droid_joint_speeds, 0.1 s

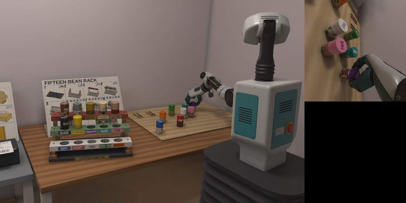R joints 72 17 35 32 -65 -77, 748 -389 66, 36 -30 -88, 64 76 0, 32, tips 15 23 124, 24 69 125, 6 70 125, -10 40 63, -21 40 57. Torso joints 290. Base. Camera -567 932 612, 77 -57 -28, -59 -81 4

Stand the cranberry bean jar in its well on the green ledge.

[0.04, 0.01, 0.18, -0.05, -0.19, 0.11, 0.82, 0.000, 0.000, 0.000, 0.000, 0.000, 0.000, 0.000, 0.000, 0.000, 0.000, 0.000, 0.000, 0.000, 0.000, 0.000, 0.000, 0.000, 0.000, 0.00]
